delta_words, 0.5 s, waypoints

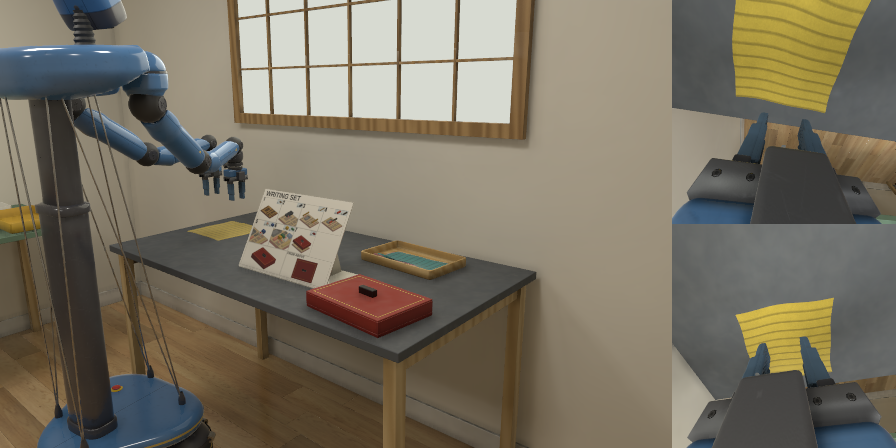R -440 486 2431, 0 100 0, -69 0 -73, 45. L -577 487 2559, 0 100 0, -68 0 -73, 45. Base. Camera 654, 0 25 97, 100 2 0

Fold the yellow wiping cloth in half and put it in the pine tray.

R down 102 tipaway 0 L down 101 tipaway 0 B500500500
